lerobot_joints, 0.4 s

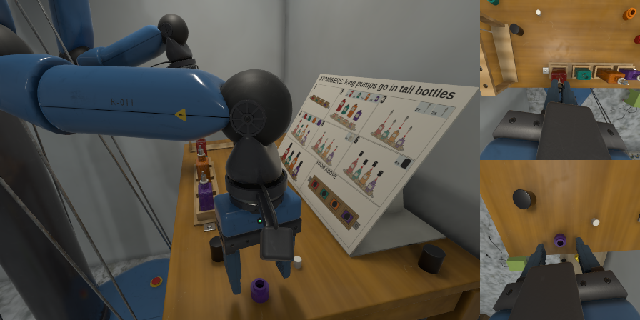R joints 22 -2 88 0 -86 -119, 394 -339 46, 0 0 -100, 99 12 0, 61. L joints -23 -18 125 -2 -98 13, 334 116 172, 16 -3 -99, -17 -99 0, 11. Torso joints 783. Base. Camera 341 -562 315, 14 91 -40, 98 -18 -5
{"right_j1.pos": 21.5, "right_j2.pos": -2.3, "right_j3.pos": 88.3, "right_j4.pos": 0.1, "right_j5.pos": -85.9, "right_j6.pos": -118.6, "right_grip.pos": 65, "left_j1.pos": -23.3, "left_j2.pos": -18.1, "left_j3.pos": 124.9, "left_j4.pos": -2.2, "left_j5.pos": -97.8, "left_j6.pos": 13.0, "left_grip.pos": 11, "t1.pos": 783.3, "forward.pos": 0.0, "left.pos": 0.0, "turn_left.pos": 0.0}

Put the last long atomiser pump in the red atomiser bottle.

{"right_j1.pos": 21.6, "right_j2.pos": -2.2, "right_j3.pos": 88.3, "right_j4.pos": 0.1, "right_j5.pos": -85.9, "right_j6.pos": -118.6, "right_grip.pos": 65, "left_j1.pos": -23.4, "left_j2.pos": -19.1, "left_j3.pos": 119.3, "left_j4.pos": -2.2, "left_j5.pos": -91.2, "left_j6.pos": 13.4, "left_grip.pos": 0, "t1.pos": 783.3, "forward.pos": 0.1, "left.pos": 0.1, "turn_left.pos": 0.0}
